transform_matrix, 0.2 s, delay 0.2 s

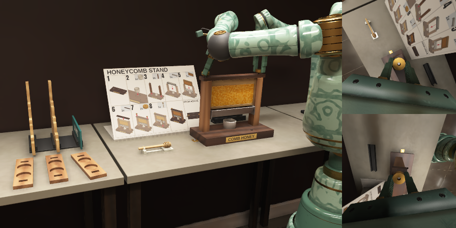R 410 -144 288, 0 0 -100, -98 20 0, 30. L 543 87 291, 31 13 -94, 37 -93 0, 31. Base. Camera -179 1292 509, 57 -77 -28, -80 -60 2
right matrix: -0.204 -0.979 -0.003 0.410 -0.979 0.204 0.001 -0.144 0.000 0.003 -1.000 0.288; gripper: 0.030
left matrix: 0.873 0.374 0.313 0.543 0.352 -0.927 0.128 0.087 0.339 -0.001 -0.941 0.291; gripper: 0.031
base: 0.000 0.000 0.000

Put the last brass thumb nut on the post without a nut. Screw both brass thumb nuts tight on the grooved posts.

right matrix: -0.477 -0.879 -0.003 0.411 -0.879 0.477 0.002 -0.144 0.000 0.004 -1.000 0.287; gripper: 0.024
left matrix: 0.872 0.375 0.315 0.543 0.352 -0.927 0.127 0.087 0.340 0.000 -0.941 0.291; gripper: 0.021
